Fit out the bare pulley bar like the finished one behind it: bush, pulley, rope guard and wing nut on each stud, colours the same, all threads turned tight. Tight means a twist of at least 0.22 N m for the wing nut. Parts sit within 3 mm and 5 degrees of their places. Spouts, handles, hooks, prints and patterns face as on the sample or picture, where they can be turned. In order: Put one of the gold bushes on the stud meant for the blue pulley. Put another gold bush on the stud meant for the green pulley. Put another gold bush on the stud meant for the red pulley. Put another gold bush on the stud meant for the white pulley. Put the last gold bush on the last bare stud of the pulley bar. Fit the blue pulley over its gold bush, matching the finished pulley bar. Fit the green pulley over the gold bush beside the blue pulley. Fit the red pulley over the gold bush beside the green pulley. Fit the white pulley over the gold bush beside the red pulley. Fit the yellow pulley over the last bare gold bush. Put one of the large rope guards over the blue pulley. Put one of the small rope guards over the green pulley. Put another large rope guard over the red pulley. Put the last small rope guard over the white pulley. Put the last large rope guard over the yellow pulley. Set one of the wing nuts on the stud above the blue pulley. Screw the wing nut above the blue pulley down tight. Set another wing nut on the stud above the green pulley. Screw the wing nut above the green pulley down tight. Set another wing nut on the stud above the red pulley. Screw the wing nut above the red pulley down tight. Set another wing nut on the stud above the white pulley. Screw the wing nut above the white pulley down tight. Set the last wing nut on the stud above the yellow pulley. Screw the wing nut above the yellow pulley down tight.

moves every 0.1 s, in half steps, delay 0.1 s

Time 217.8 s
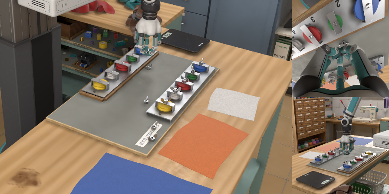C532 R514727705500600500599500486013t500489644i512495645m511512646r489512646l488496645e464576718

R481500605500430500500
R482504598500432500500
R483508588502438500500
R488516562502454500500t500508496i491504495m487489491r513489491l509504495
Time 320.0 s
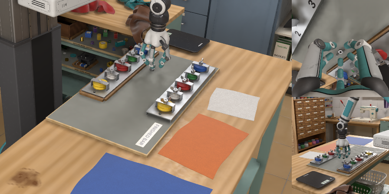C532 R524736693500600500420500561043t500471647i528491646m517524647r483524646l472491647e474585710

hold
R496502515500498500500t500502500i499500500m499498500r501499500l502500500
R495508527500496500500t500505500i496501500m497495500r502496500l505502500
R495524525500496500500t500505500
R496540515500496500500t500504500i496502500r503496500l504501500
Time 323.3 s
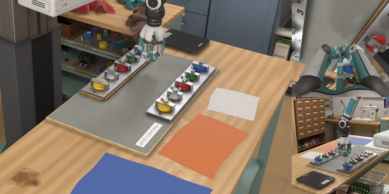C532 R517729692500600500450500586013t500489645i512494645m510513647r491512647l489495646e467579711

R431480439500568500500
R429494437500568502500
R427498437500568502500
R427498437500568500500
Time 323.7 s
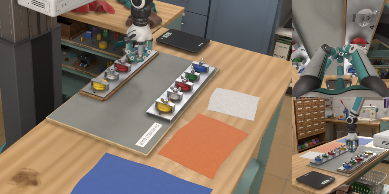C532 R502727679500600500498500600013t500489645i512494645m510513647r491512647l489495646e459575705

R427498437500568500500
R425498438500568500500
R427498437498568500500t500508495i490509493r511488491l512504492
R427500437498568502500
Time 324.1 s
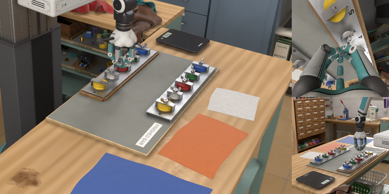C532 R487726666501600500547499588013t500489645i512494645m510513647r491512647l489495646e451574698

R429502439500568502500
R434504443500564500500
R440508450498556500500l512505492
R460516466498540502500
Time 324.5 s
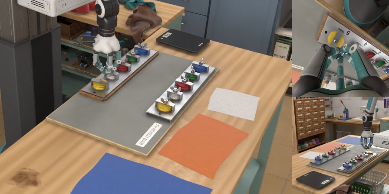C532 R473728654501600500582499557013t500489644i512495645m510513647r491512647l489496646e444575691

R480520484498524502500
R492514497500510500500
R496504500500504500500
hold
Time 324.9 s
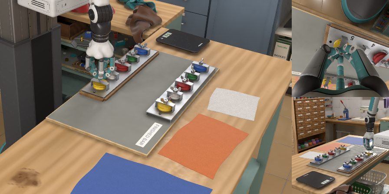C532 R470731651500600500588500547013t500489644i512495645m510513647r491512647l489496645e445576688

hold
hold
R500500502
R500502502i491509494l513504492
R498506502
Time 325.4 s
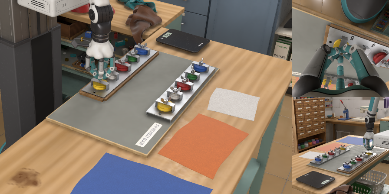C532 R471731652500600500588500547013t500489644i512495645m510513647r491512647l489496645e445577688

R498508500
R498510500
R498508500
Rt500506497m490485490r511487490l512505492
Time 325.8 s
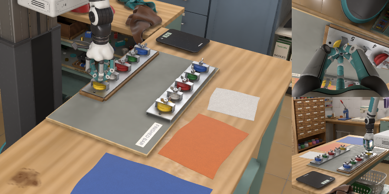C532 R470733652500600500588500547013t500489644i512495646m510513647r491512647l489495645e446578687

hold
hold
R496500502500544500500t500512492i483512487m485479484r515482485l519507486
R496500502500588500500t500516489i478514483m482475479r518478480l524509481
R496500504500606500500
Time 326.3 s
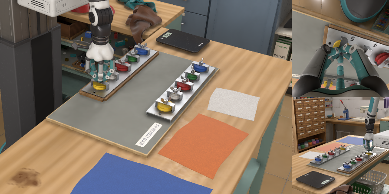C532 R470733652500600500596500527012t500489644i512494645m510513647r492512646l490496645e446578687

R496498504500608500500t500516489i477515481m480474477r518477479l525508480
R498498504500608500500l526507479
R498498504500608500500t500516489m480474476r519476478
R500498504498608500500
